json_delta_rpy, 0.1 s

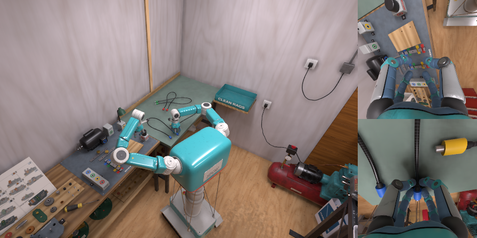R 443 -131 876, -10 1 -100, -68 -74 6, 20, tips 0 -13 124, 14 0 124, 0 20 125, -19 0 125. L 399 290 1154, 24 1 -97, -69 -70 -18, 34, tips 0 24 123, 23 0 123, 0 -24 123, -24 0 123. Base. Camera -589 773 2226, 56 -51 -65, -65 -76 4

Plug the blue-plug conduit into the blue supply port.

{"right": {"grip": 0.01, "thumb": {"thumb_x": 0.0, "thumb_y": 11.6, "thumb_z": -6.1}, "index": {"index_x": -14.4, "index_y": 0.0, "index_z": -9.7}, "middle": {"middle_x": 0.0, "middle_y": -14.6, "middle_z": -10.3}, "ring": {"ring_x": 14.7, "ring_y": 0.0, "ring_z": -10.3}}}
